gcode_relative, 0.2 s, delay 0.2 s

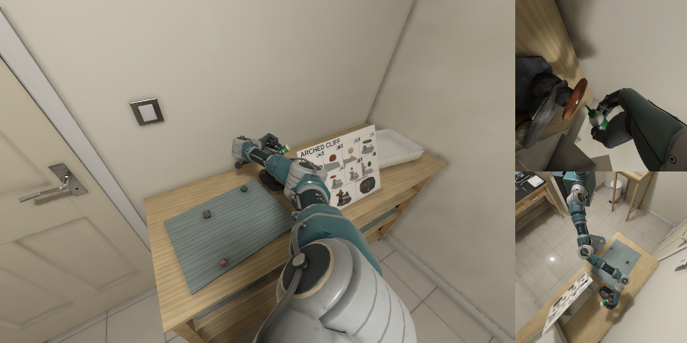R 406 -746 148, -75 -51 -42, 57 -82 -1, 25, tips 16 27 124, 24 67 125, 6 68 125, -10 43 56, -22 42 51. Base. Head -57 41. Camera 99 -78 671, 40 -63 -66, -84 -54 0

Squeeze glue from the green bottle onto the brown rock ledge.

G91 G1 X20.0 Y28.1 Z-2.3 A3.4 B-11.5 C-2.6 S10.4
